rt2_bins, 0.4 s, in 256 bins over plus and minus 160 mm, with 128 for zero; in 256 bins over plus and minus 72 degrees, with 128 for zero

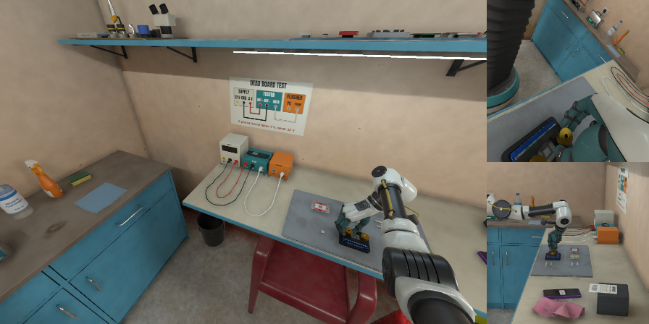R 524 -376 50, 0 0 -100, -5 100 0, 28, tips 15 26 124, 24 68 125, 6 69 126, -10 41 66, -21 39 59. Base. Camera 86 -1 653, 82 4 -57, 4 -100 0

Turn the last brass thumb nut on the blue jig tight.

0 127 128 128 128 128 127 202 128 132 128 128 125 128 128 123 128 128 128 128 128 128 128 128 128 128
